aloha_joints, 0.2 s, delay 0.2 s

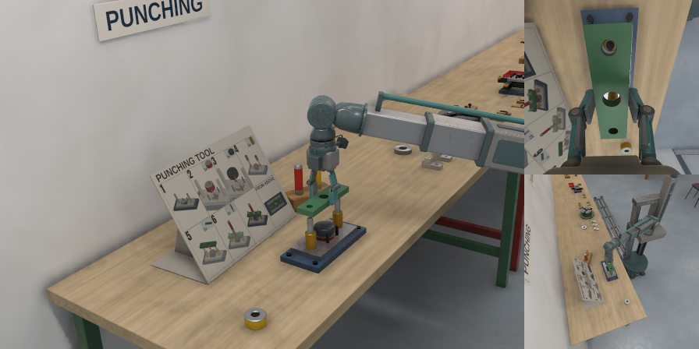R joints 62 102 115 127 0 -102 -62, 375 -606 1008, 0 0 -100, 0 100 0, 48. Torso joints 603. Base. Camera 1608 158 1686, -73 -57 -39, -60 80 -6
[1.080, 1.776, 0.115, 0.127, 0.003, -1.775, -1.075, 0.50, 0.603, 0.000, 0.000, 0.000]

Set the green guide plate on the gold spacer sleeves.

[1.075, 1.760, 0.114, 0.125, -0.007, -1.760, -1.072, 0.39, 0.603, 0.000, 0.000, 0.000]
